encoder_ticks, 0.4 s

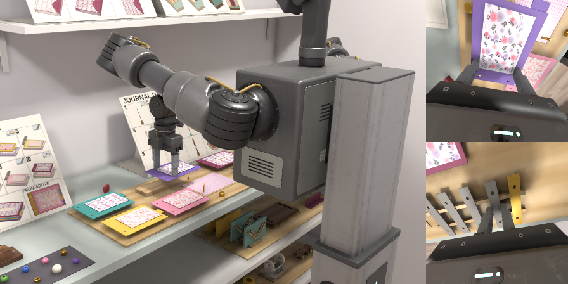R joints 101 52 -123 118 -66 -5 -29, 433 -359 853, 0 0 -100, 4 -100 0, 19. L joints 105 5 -119 94 -62 13 91, 519 62 907, 1 0 -100, -100 -4 -1, 74. Torso joints 718. Base. Camera -557 945 1466, 66 -68 -32, -71 -70 1
3199,2636,652,3390,1302,1996,1715,19,3248,2101,697,3118,1345,2198,3084,74,718,0,0,2048

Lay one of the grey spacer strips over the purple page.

3200,2637,652,3391,1302,1996,1716,14,3242,1978,737,3096,1334,2204,3191,68,718,0,0,2048
